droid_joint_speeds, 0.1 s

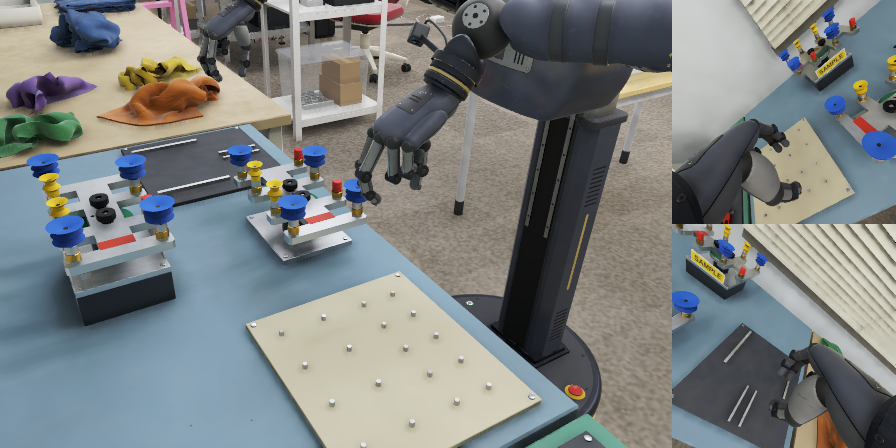R joints 115 74 -111 112 -107 62 -136, 536 -348 183, 0 0 -100, 100 0 0, 37, tips 15 21 124, 24 72 125, 6 73 125, -10 40 66, -21 39 59. L joints 115 58 -111 121 67 -67 68, 524 227 185, 0 1 -100, -100 0 0, 53, tips 15 -13 125, 24 -81 126, 7 -81 126, -9 -40 66, -22 -39 60. Torso joints 642. Base. Camera 934 791 547, -42 -74 -52, -87 49 1

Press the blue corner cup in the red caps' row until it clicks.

done
